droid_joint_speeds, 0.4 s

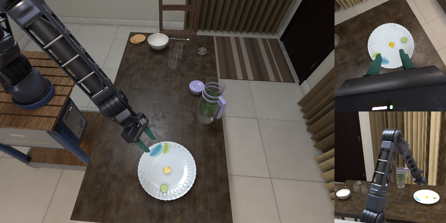R joints 18 26 -5 119 42 -2 131, 812 -363 197, 52 -26 -81, -28 -95 13, 50. Camera 906 -656 878, -4 55 -83, 100 8 0

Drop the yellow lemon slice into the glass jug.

[-0.15, 0.48, -0.09, -0.33, 0.50, -0.46, 0.45, 0.55]
